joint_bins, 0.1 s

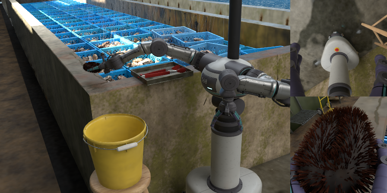R joints 121 20 -11 51 -88 -36 -164, 503 -492 874, 46 -82 -33, -88 -46 -7, 76, tips 0 -46 96, 8 46 98, -8 36 97. L joints 140 79 58 110 104 104 -15, 271 330 831, 0 0 -100, 71 -71 0, 83, tips 0 50 96, 8 -49 97, -8 -49 97. Torso joints 118. Camera 915 1119 1363, -37 -85 -38, -91 42 -6

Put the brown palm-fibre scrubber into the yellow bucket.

139 125 129 148 109 137 144 186 128 128 128 128 128 128 128 128 128 128 128 128 128 128 128 128 255 128 128 128 128 128 128 128 128 128 128
